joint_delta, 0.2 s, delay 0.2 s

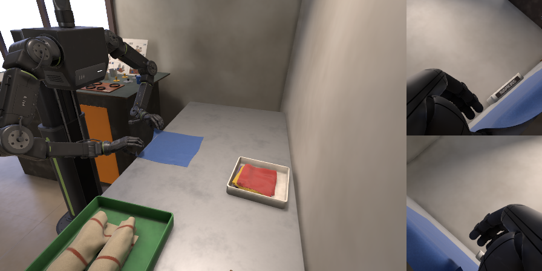R joints 15 48 -88 107 -93 -54 126, 350 -69 824, 68 41 -61, 53 32 79, 50, tips 13 8 105, 18 70 106, 3 71 105, -11 71 102, -23 73 92. L joints 30 56 -109 106 -93 -68 137, 345 151 820, 70 -38 -60, -53 28 -80, 25, tips 13 -19 105, 18 -56 106, 3 -57 105, -11 -57 102, -23 -58 92. Torso joints 781. Base. Camera 852 -856 1383, -21 85 -48, 97 25 3

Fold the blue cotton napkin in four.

R494502503505518502481501t500500500i500500500m500500500r500500499l500500500 L455494537498511486478483t500491500i500510500m500508500r500508500l500508500
